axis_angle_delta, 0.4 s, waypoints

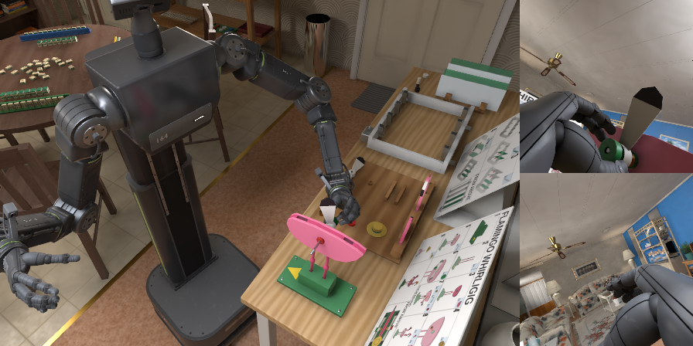R 345 -409 384, 67 70 -24, 73 -58 35, 81, tips 13 -10 103, 18 89 104, 3 90 105, -11 90 102, -24 88 86. L 533 138 222, 22 -98 0, -79 -18 -59, 30, tips 13 -18 104, 20 -59 105, 5 -61 106, -8 -34 49, -18 -34 44. Base. Camera 868 -386 981, -54 47 -70, 69 73 -4

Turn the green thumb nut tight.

right position: 0.0 0.1 0.0; rotation: -0.38 -0.87 -0.30 0.1
left position: 0.1 0.0 -0.2; rotation: -0.22 0.97 0.00 53.7; gripper: 3.5; thumb: 0.0 0.3 0.0; index: 0.0 -0.4 0.0; middle: 0.0 -0.3 0.0; ring: -0.1 0.1 0.6; little: 0.1 0.1 0.5
base: 0.0 0.0 0.0
